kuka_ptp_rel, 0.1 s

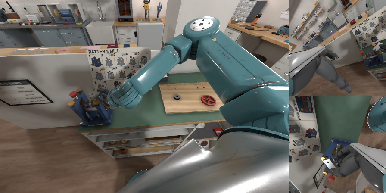R joints 109 27 -114 128 34 -62 -85, 496 -19 1058, 88 47 -7, -6 -3 -100, 27, tips 15 26 125, 24 68 126, 6 69 125. L joints 120 48 -57 109 89 -115 59, 413 230 1322, 0 0 -100, -100 0 0, 96, tips 15 12 123, 21 -106 124, 4 -106 125. Torso joints 329. Base. Head -30 48. Camera 129 -39 1383, 58 -33 -74, -50 -87 0

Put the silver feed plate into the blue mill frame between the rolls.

R: PTP_REL {A1 -0.12, A2 -0.24, A3 0.00, A4 -0.58, A5 0.05, A6 0.29, A7 -0.16}
R: GRIP(25.3)
R: SET_thumb({thumb_x 0.0, thumb_y 2.5, thumb_z -0.5})
R: SET_index({index_x 0.0, index_y -1.7, index_z 0.0})
